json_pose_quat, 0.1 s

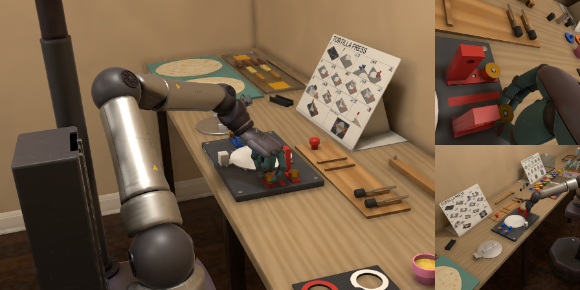R 398 402 49, 1 1 -100, 77 -64 0, 19, tips 14 30 124, 23 63 125, 6 64 125, -9 40 59, -21 40 53. Base. Camera -12 -822 682, 20 90 -39, 97 -25 -7
{"arm": {"position": [0.398, 0.402, 0.049], "rotation": [0.001, -0.906, -0.424, -0.006], "gripper": 0.019, "thumb": [0.014, 0.030, 0.124], "index": [0.023, 0.063, 0.125], "middle": [0.006, 0.064, 0.125], "ring": [-0.009, 0.040, 0.059], "little": [-0.021, 0.040, 0.053]}, "base": [0.000, 0.000, 0.000]}

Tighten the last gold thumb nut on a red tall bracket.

{"arm": {"position": [0.398, 0.401, 0.049], "rotation": [-0.002, -0.929, -0.370, -0.001], "thumb": [0.014, 0.028, 0.124], "index": [0.024, 0.064, 0.125], "middle": [0.005, 0.065, 0.125], "ring": [-0.009, 0.040, 0.060], "little": [-0.021, 0.040, 0.054]}}
